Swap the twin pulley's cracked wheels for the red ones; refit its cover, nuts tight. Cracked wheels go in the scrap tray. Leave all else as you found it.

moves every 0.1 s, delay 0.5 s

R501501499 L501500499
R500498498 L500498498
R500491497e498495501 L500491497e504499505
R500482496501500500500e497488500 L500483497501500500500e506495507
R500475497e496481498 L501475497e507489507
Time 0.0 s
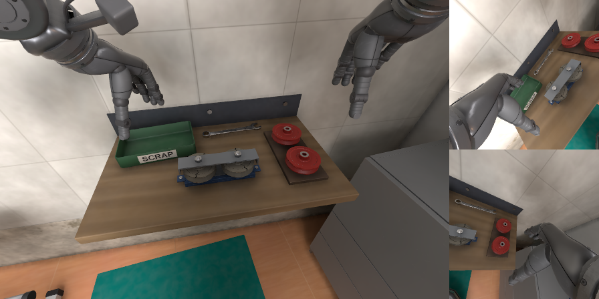C541 R555539327500600500522500598096t515488623i521606624m504606625r487607622l472604602e613520264 L465549329500600500478500402096t515512623i521394624m504394625r487393622l472396602e390537288 E514534

R500472497e494478498 L501472497e509485506
R501476499e495480499 L501476498e508485505
R501478500e496480498 L501478500e506484503
R501480500e497479497 L501480500e505483501
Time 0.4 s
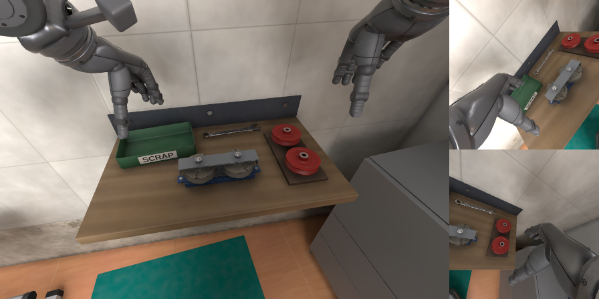C541 R555538327500600500522500597096t515488623i521606624m504606625r487607622l472604602e612521264 L465548329500600500478500403096t515512623i521394624m504394625r487393622l472396602e391538290 E514534

R501480499e497479497 L500480499e504483501
R501480499e497479497 L500479499e505483501
R501483499e497481498 L501482499e504485501
R501483499e497482499 L501483500e505486502
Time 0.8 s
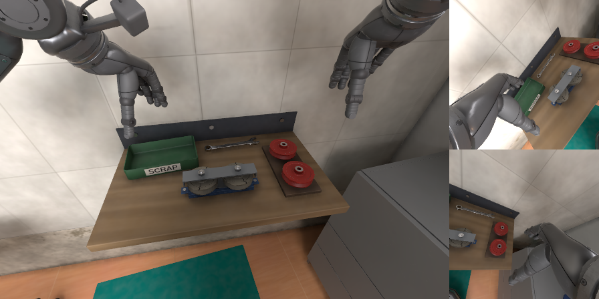C539 R556538332500600501522499597096t515488623i521606624m504606625r487607622l472604602e612524269 L466548334500600501478501403096t515512623i521394624m504394625r487393622l472396602e395544298 E514534

R501483500e497482499 L501483500e506487503
R500484500e497482499 L501483500e507488504
R500489500e499485500 L501488499e506492504
Re500491501 Le504497503
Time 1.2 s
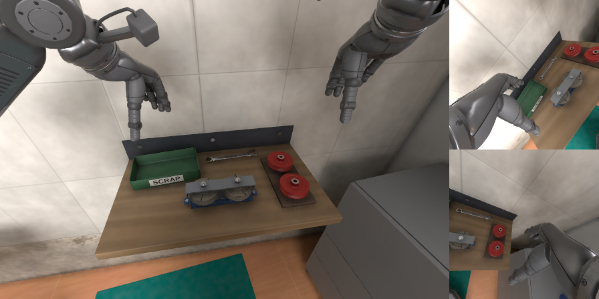C537 R557539337500600500522500597096t515488623i521606624m504606625r487607622l472604602e612525272 L467549339500600501478501403096t515512623i521394624m504394625r487393622l472396602e398547302 E514534

L501500499
hold
L501500499499500500500
R501499498500500500500
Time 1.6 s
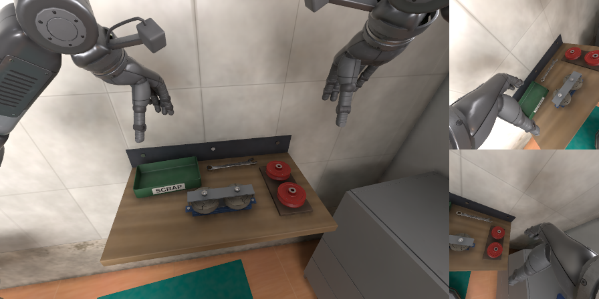C536 R558540340500600500522500597096t515488623i521606624m504606625r487607622l472604602e612527274 L468550342500600500478501403096t515512623i521394624m504394625r487393622l472396602e400550305 E514534

L500500498500500500500
B502497505
B508489516
B516478532
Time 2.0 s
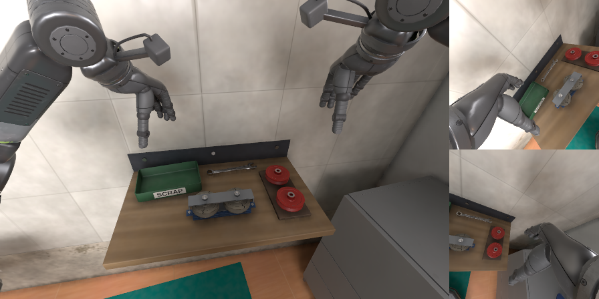C535 R558544341500600500522500597096t515488623i521606624m504606625r487607622l472604602e612528275 L468553343500600500478500403096t515512623i521394624m504394625r487393622l472396602e401553307 E514534

B525467548
B531459559
B535454567
L501501502 B538452572
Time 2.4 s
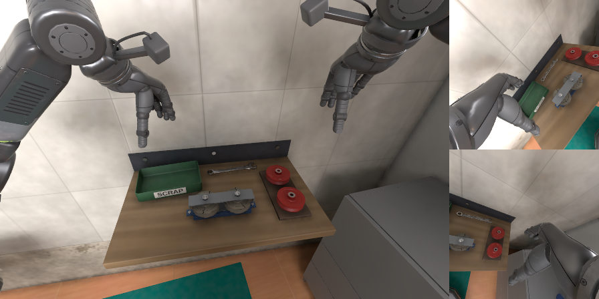C535 R558543341500600500522500597096t515488623i521606624m504606625r487607622l472604602e613528275 L468553343500600500478500403096t515512623i521394624m504394625r487393622l472396602e402553308 E514534

B538453572
B535457566
B531461559
B524469546
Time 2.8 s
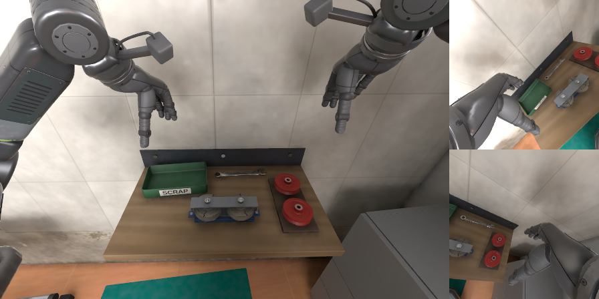C535 R559543341500600500522500597096t515488623i521606624m504606625r487607622l472604602e612528271 L469553343500600500478500403096t515512623i521394624m504394625r487393622l472396602e402553310 E514534

B515480530
B506491514
hold
hold
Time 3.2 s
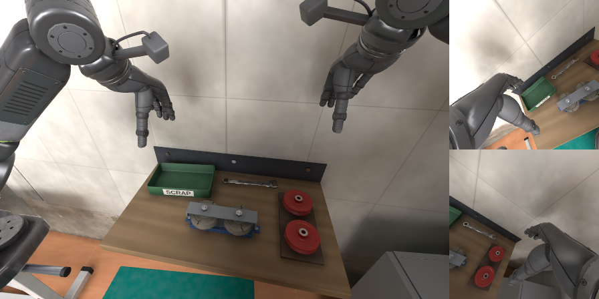C536 R557544340499600500523501597096t515488623i521606624m504606625r487607622l472604602e606528270 L467553342499600499478499403096t515512623i521394624m504394625r487393622l472396602e396553306 E514534

hold
hold
hold
hold
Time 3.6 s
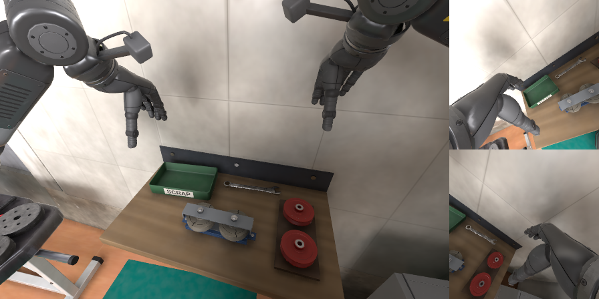C535 R552542341500600501522499597096t515488623i521606624m504606625r487607622l472604602e601526279 L462552343500600501478501402096t515512623i521394624m504394625r487393622l472396602e390554305 E514534

hold
hold
hold
hold
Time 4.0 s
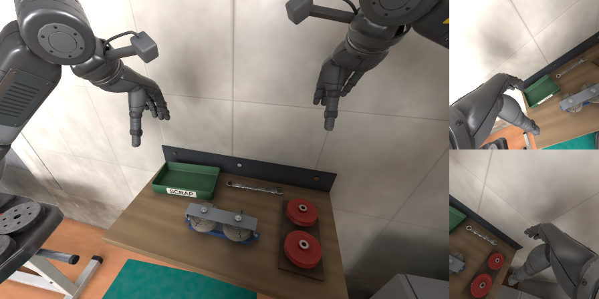C535 R554543342500600500522500597096t515488623i521606624m504606625r487607622l472604602e604526278 L464552344500600500478500403096t515512623i521394624m504394625r487393622l472396602e393554306 E514534

R500500499 L499501499
E500512
E501531
E502547
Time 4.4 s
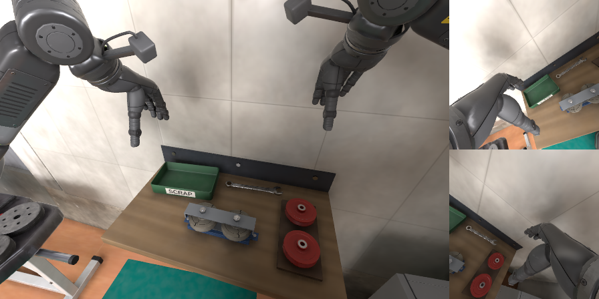C535 R553543342500600500522500597096t515488623i521606624m504606625r487607622l472604602e604526278 L463552344500600500478500402096t515512623i521394624m504394625r487393622l472396602e393554306 E514534

E502546
hold
R498501500
hold
